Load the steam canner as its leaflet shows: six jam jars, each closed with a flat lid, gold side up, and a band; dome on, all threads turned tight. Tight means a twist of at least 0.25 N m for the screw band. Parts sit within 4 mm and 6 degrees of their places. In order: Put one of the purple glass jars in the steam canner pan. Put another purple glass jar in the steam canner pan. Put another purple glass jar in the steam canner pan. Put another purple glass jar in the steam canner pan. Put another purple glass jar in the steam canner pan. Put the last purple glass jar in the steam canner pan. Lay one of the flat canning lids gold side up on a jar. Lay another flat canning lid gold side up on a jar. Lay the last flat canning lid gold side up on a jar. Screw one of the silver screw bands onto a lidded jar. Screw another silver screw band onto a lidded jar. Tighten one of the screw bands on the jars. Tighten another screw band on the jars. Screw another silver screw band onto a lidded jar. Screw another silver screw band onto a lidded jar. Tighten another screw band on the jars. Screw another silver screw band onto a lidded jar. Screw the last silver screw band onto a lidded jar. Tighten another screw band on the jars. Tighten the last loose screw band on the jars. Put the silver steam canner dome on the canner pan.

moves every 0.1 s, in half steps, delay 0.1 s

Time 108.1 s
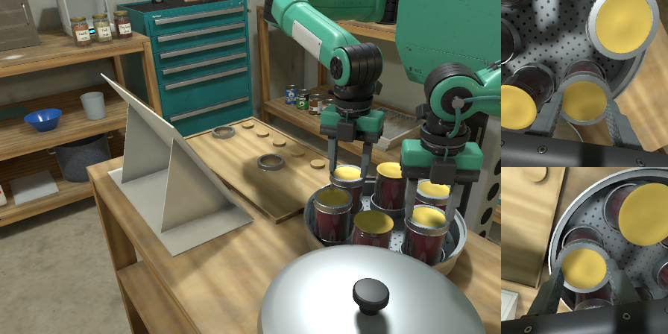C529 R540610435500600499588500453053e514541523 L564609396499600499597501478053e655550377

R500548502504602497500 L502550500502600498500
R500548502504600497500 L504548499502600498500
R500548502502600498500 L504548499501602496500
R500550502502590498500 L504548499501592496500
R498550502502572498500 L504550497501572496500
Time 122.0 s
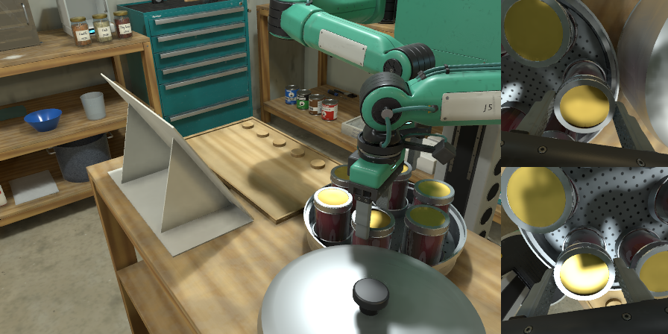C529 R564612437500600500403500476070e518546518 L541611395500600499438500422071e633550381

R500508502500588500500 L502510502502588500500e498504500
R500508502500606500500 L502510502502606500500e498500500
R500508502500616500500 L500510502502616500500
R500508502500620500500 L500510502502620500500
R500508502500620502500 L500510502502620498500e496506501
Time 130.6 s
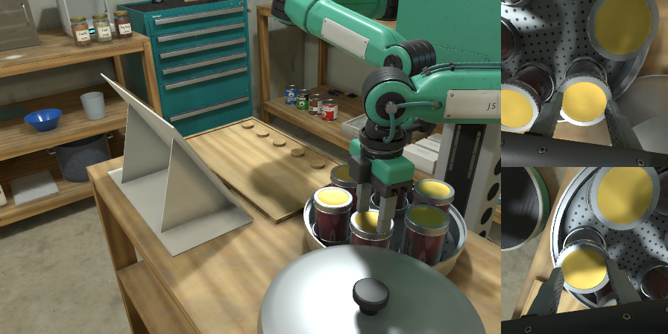C529 R564610437500600499460499408053e519538517 L540609395498600500525500403053e633553381

R498546498500524500500 L503554496499524496500
L504554497499514496500
R498546498500506500500
L506554497499504496500
hold
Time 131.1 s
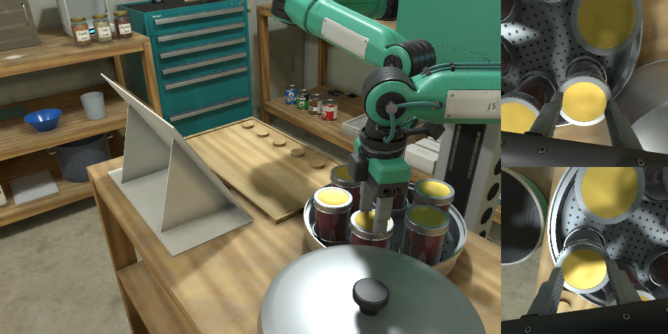C529 R564610437500600499447500415053e519538517 L540609395498600500511500401053e633554381

R498544498 L506552497
R500522502 L504528499
R501492506 L504500503
R503478506 L505486505
R503470508 L504476503
R497458521 L501456496498494502500
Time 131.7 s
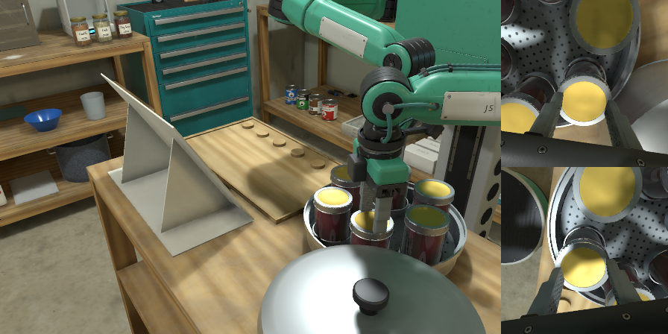C529 R564609437500600500447500415053e519536518 L540609395500600500510500401053e633553381

R485448536 L493442481499486504500e496472501
R465456557500498500500 L484440454497476508500
R448474580500494500500 L477448430497464510500
R438488595502494500500 L474466413496456513500
R435496603502494500500 L473484407494454513500
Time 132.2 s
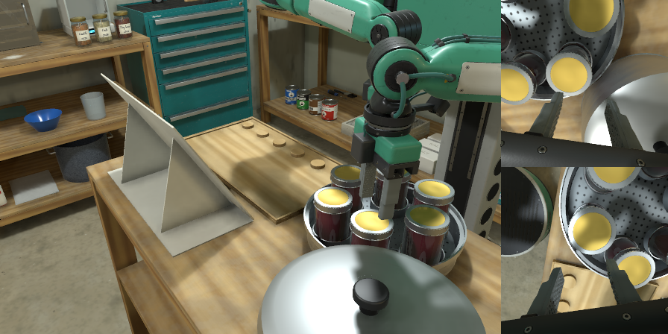C529 R557598448500600499448499414053e512529529 L538595386495600499527500404053e634547381

R434502608500494500500 L475496404492452513500
R432502608500494500500 L473500403492452513500
R432502608502494500500 L475500402489452511500
R433500606502494500500 L475500404487452512500e463496513
R442500592 L479500416487458510500e464490515
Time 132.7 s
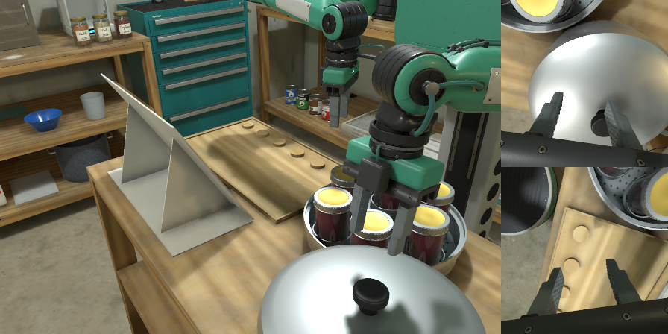C529 R540598475500600499453499412053e500529559 L531593361487599489564500423053e630547382

R454500577500496500500 L483498432489466508500e462498515
R470502550 L490498455493478505500e474502514
R483500526 L497500476496488503500
L499500492498494502500
R500498502 L500498498
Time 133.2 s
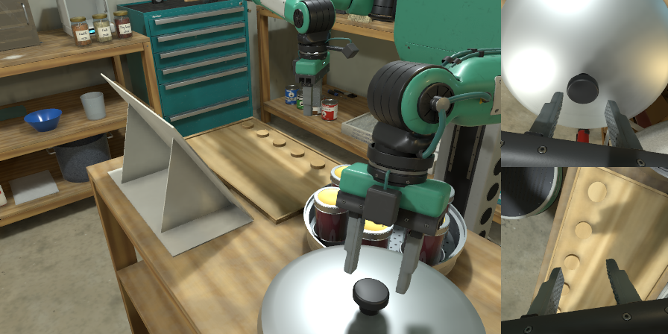C529 R529598492500600499456500410053e497531579 L527593345486597479582500443053e624546385

L502500502498500500500
hold
hold
hold
hold
L502500502
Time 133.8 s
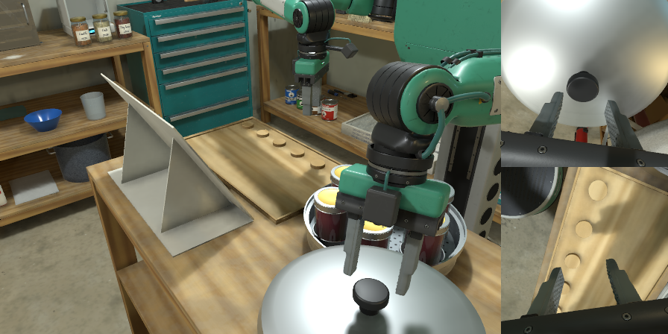C529 R529598492500600500455500411053e497531579 L527593345486597478583500444053e624545385

R502502500
L502500502
hold
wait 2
L499502506500500500517
L495510509
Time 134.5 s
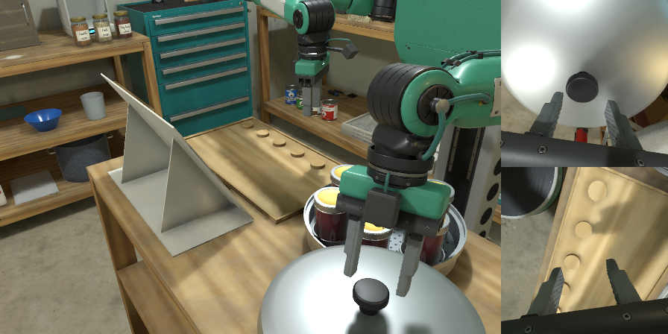C529 R529598491500600500455500411053e497531578 L527594345486597478583500444053e624546385

L495520509
L499526504
L502530502
L502532502500500502500
L502522502
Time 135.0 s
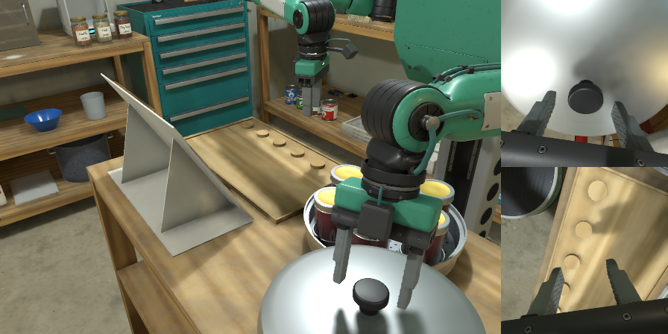C529 R529598491500600500455500411053e497531578 L526599345486597479583500444070e623548385

hold
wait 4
L502496502
hold
hold
hold
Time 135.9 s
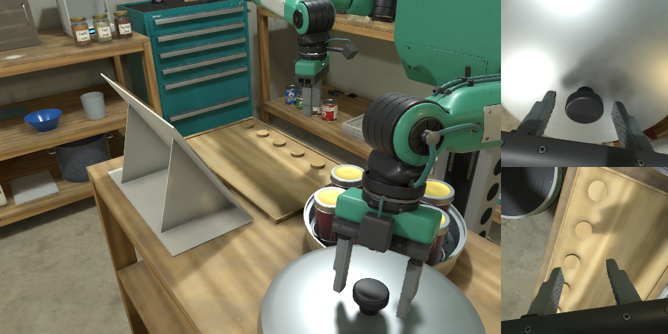C529 R529598491500600500455500411053e497531578 L526602345485597479583500444070e624550385

L500498502500500500465
hold
hold
hold
L503492504
L503486504
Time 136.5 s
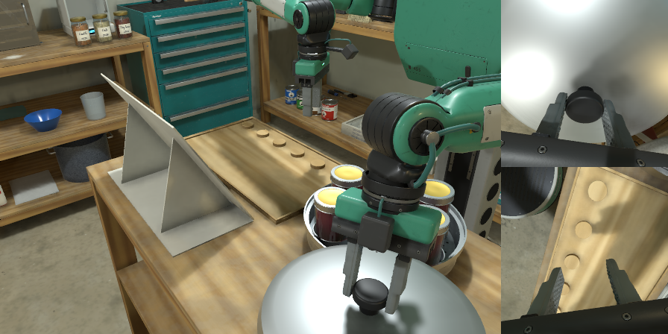C529 R529598491500600500455500411053e497531578 L526602345485597479583500444043e624550385

L500464502
L500438502
L501418504
R503498504 L503408504
L501408504e485456510
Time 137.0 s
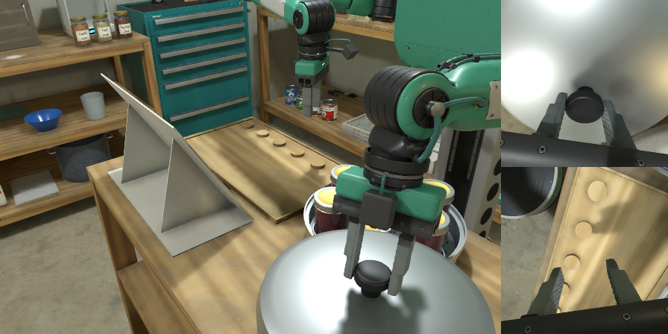C529 R529598491500600500455500411053e497531578 L526592345485597479583500444043e623546385

L500408502e483454512
L503420510
L507436521
L516458542
L525478569
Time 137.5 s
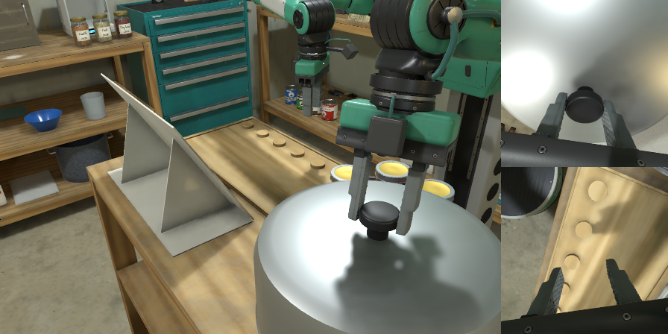C529 R529598491500600500455500411053e497530578 L526572347485597479583500444043e623536386

L535490596
L542496616e544502482
L543496625e541496487
L545496627
L545496627
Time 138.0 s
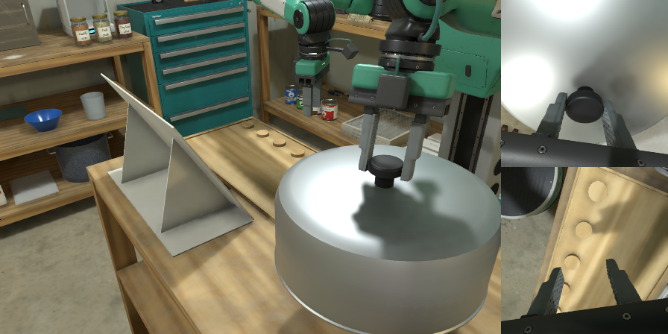C529 R529598491500600500455500411053e497530578 L535570371485596478583500444043e635535382

L545498627
L543498627
L543498623e494492503
L539498610e492492503
L532498589e488496504
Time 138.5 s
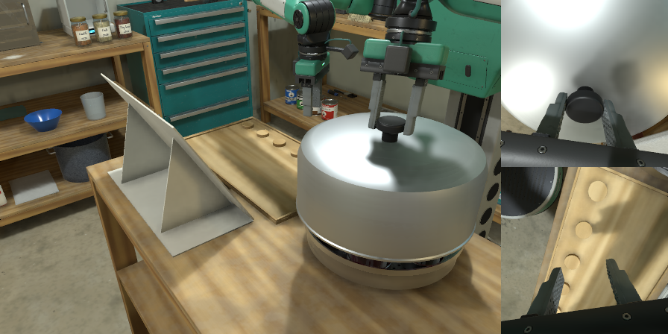C529 R529598491500600500455500411053e497531578 L545570399485596478583500444043e639535380

L522508562e486502504
L513522535e492510501
L506540513e498518498
L503554504
L503552504
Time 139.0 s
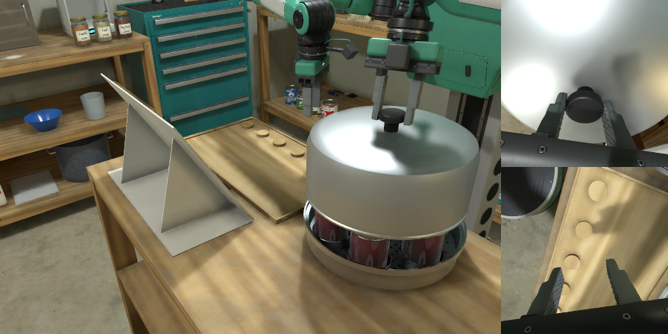C529 R529599491500600500455500411053e497531578 L551575416485596478583500444043e638536380

L503534504
L503512504
L502500502
hold
hold
